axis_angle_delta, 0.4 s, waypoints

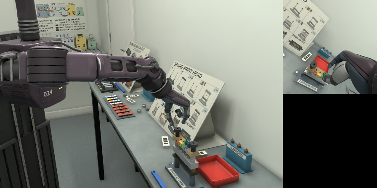R 558 55 202, 0 3 -100, 79 61 2, 14, tips 12 21 105, 12 58 106, 5 36 62, -9 34 55, -18 33 50. Base. Camera 802 -680 559, -42 85 -33, 90 44 -3

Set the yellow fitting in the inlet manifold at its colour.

position: -7.2 0.4 1.4; rotation: -0.03 0.02 -1.00 20.1; gripper: 1.4; thumb: 0.0 0.0 0.0; index: 0.0 0.0 0.0; middle: 0.0 0.0 0.0; ring: 0.0 0.0 0.0; little: 0.0 0.0 0.0
